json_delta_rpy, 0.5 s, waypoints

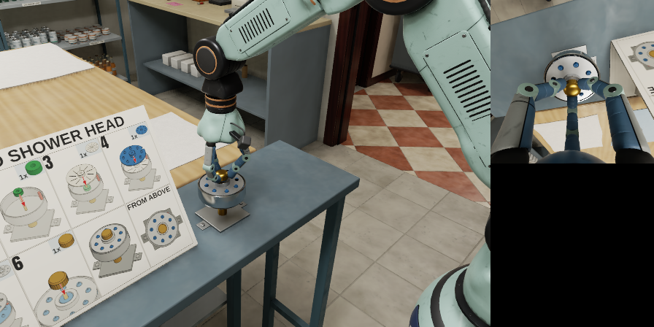R 437 -276 116, 1 0 -100, 100 8 1, 21, tips 0 -19 146, 16 9 146, -16 9 146. Base. Camera 351 447 590, 4 -85 -53, -100 -6 1

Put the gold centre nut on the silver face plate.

{"arm": {"position": {"x": 0.2, "y": 0.0, "z": -1.2}, "rotation": {"roll": 0.5, "pitch": 0.3, "yaw": -63.0}, "grip": 0.04, "thumb": {"thumb_x": 0.0, "thumb_y": 11.7, "thumb_z": -5.4}, "index": {"index_x": -15.8, "index_y": -8.1, "index_z": -8.8}, "middle": {"middle_x": 15.2, "middle_y": -10.0, "middle_z": -8.9}}}
